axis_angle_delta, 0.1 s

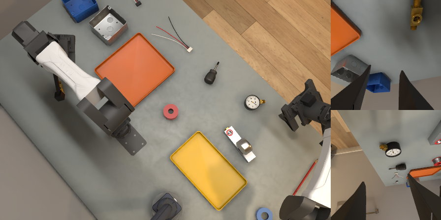R 485 -35 938, -3 68 -73, -100 -6 -2, 75. L 63 560 919, 30 30 -91, -71 71 0, 52. Camera 40 53 1970, 15 16 -98, 74 -68 0

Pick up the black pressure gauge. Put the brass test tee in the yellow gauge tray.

right position: -1.2 4.5 -2.2; rotation: -0.15 -0.26 0.95 8.6
left position: -4.8 -0.7 -0.8; rotation: -0.14 0.14 0.98 9.7
